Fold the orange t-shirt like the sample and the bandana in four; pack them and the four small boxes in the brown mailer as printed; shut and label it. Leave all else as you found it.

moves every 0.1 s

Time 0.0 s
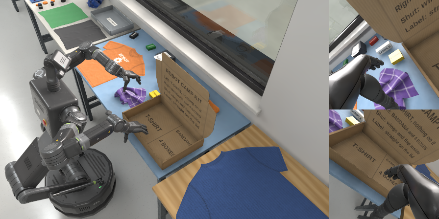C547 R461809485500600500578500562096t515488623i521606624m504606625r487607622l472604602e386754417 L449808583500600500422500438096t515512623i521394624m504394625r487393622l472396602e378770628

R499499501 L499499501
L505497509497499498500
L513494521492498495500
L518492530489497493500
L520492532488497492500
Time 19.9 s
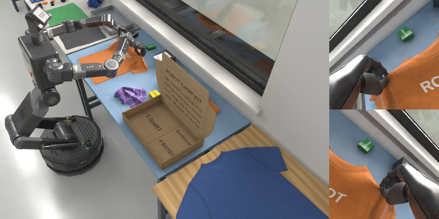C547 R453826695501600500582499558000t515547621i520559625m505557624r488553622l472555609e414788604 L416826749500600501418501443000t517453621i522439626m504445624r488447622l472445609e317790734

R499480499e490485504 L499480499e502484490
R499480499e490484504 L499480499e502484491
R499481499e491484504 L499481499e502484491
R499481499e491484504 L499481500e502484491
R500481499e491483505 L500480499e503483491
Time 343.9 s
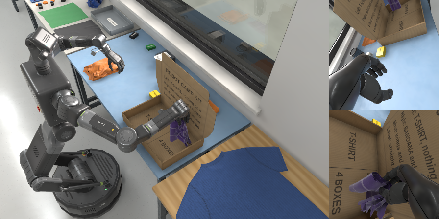C547 R524806503513598484498516599000t517547621i524559626m503554624r487551621l472552610e459760443 L419805620500600501409500542043t514482625i521424625m504424625r487423622l473421609e324773649

R499501501495483498500e506497511
R499502501495483497500
R499502501495483497500
R499503500494483498500
R500504501494483498500
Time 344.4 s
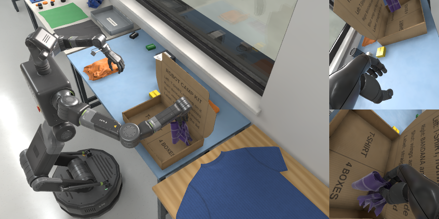C547 R524807504523595481468526591000t517547621i524559626m503553624r487550621l472552610e462760449 L419805620500600501409500542043t514482625i521424625m504424625r487423622l473421609e324773649

R500504501495483498500i496479492
R499505501495484498500
R498506501494486497500t502523487
R497509503490491495500t502524487m501492496r500499500l500499500
R496513506486497493500
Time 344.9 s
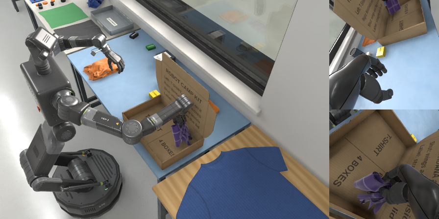C547 R525811504534591477448539576000t517547621i526557626m503553624r487550621l472552610e463760454 L419805620500600501409500542043t514482625i521424625m504424625r487423622l473421609e324773649

R496517508485501493500
R495518508487502493500
R496515506490501494500
R496510505493501496500
R497505502496501498500
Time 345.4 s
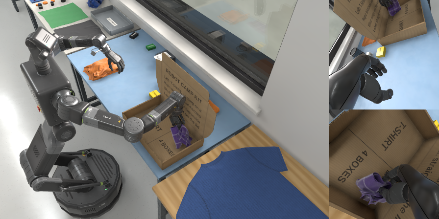C547 R524820507542580457454560566000t517547621i526557626m503553624r487549621l472551610e465763459 L419805620500600500409500542043t514482625i521424625m504424625r487423622l473421609e324773649

hold
hold
hold
hold
hold
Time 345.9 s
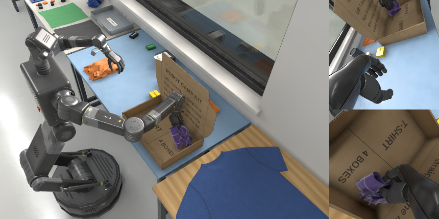C547 R523820507543579456455560566000t517547621i526557626m503553624r487549621l472551610e465763459 L419805620500600500409500542043t514482625i521424625m504424625r487423622l473421609e324773649

hold
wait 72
R499500501498500499500
R499502501496500498500
R498505503494501497500
R497507504492501495500
